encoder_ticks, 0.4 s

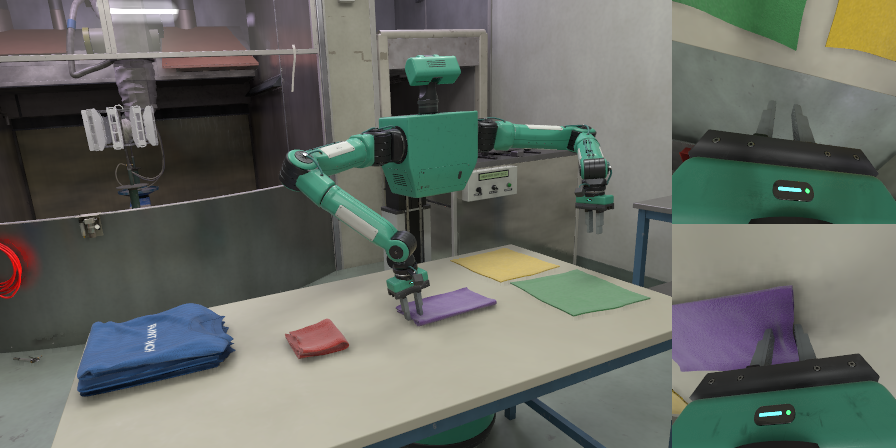R joints 84 68 -121 104 -94 50 -141, 481 -398 816, 1 15 -99, -5 -99 -15, 31. L joints 75 67 -91 116 75 -76 -42, 506 345 934, 8 0 -100, -100 5 -8, 24. Torso joints 700. Base. Camera 1473 -1087 1383, -88 41 -23, 44 90 -7
3009,2820,673,3233,977,2618,442,31,2904,2810,1012,3365,2899,1179,1571,24,700,0,0,2048

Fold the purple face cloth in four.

3004,2819,672,3230,981,2610,436,40,2905,2809,1012,3365,2900,1178,1572,24,699,0,0,2048
